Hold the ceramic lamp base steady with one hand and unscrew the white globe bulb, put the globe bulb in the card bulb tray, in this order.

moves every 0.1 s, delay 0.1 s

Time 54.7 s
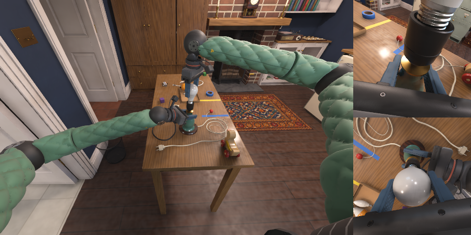C541 R519586393500600500442500419058e637550353 L525620396580534549552500414040e367604314

hold
R499498498
R499497498
R499496499
hold
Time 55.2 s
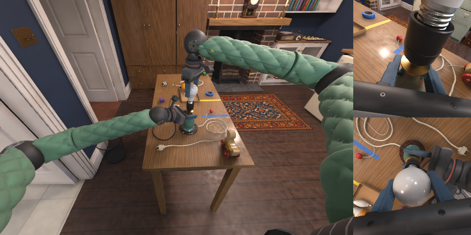C541 R519586393500600500442500419058e637550353 L525620396580534549552500414040e367604314

hold
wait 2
R499491498e497496502
R499484499
R500477501
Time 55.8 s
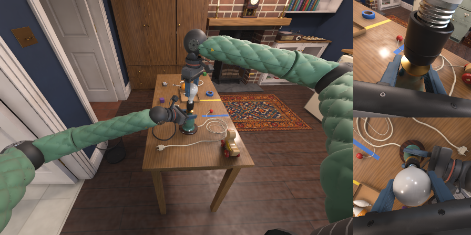C541 R519584393500600500442500419058e636549353 L525619396580534549552500414040e367604314

R500474506500502500500
R502473520500510501500
R503478535500520503500
R504488549498529506500e491500506
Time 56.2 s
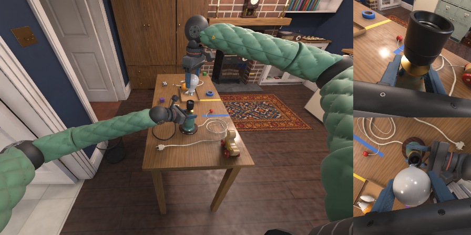C540 R519574397499600500436499423058e635545354 L525619397580534549552500414040e367604314

R504498556497535509500e490506507 L500498499500500500537
R503505556496539511500e492511506
R503510552494541512500e492514506
R502512548492541513500
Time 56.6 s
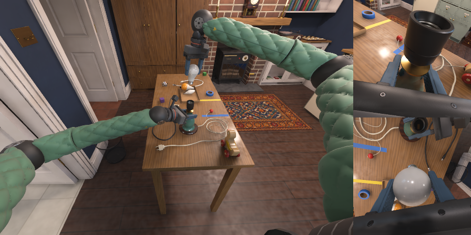C541 R521573420487599498408487463058e632546356 L525619396580534549552500414046e368604314

R502514545490540514500
R501518543488539514500
R500522540486539513500 L499498498
R500526536484537513500 L495496496
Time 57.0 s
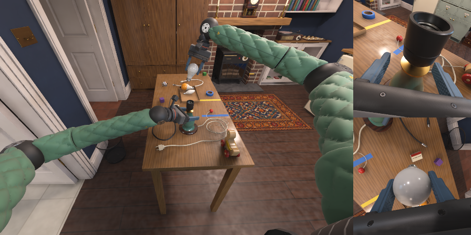C541 R522579441466594496408468524058e631552357 L525619396580534549552500414077e367604314

R500530535481537513500e487522507 L489492492
R500537533479536512500 L481487487
R500542530478535512500 L473482483
R500547525477533511500 L466477479e468474484
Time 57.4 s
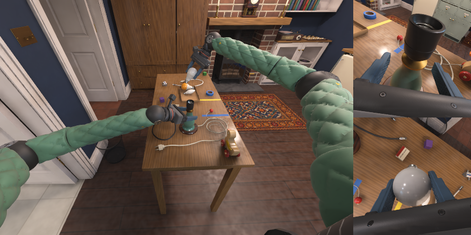C541 R522592456447585494442469575058e627560359 L520616394580534549552500415077e363602311

R500551522477530509500 L462475476e464470480
R500548518481524505500 L464476477e466466481
R500541513486517503500 L470481480e471461486
R500528508493509501500 L479486486e480467491
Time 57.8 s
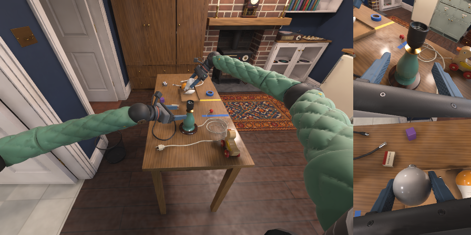C541 R522614467435575494483493598058e623572360 L505607385580534549552500415077e348592302

R501519505497504500500 L486491491e488479494
R500508502 L493494494
hold
R499498499
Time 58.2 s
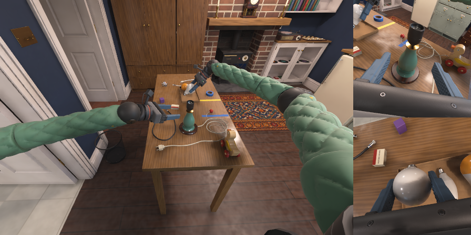C541 R523624470433574494492501600058e620576361 L499603381580534549552500415077e342584298

hold
hold
R499502499
R499508500
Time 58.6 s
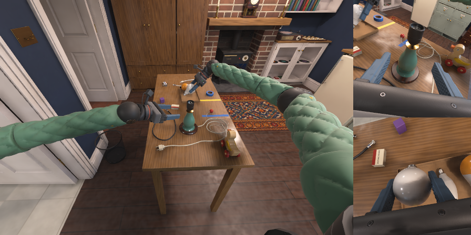C541 R523624470433574494492500600058e620576361 L499603381580534549552500414077e342583298

R499516501501501500500
R501521502
R505523501
R508520501
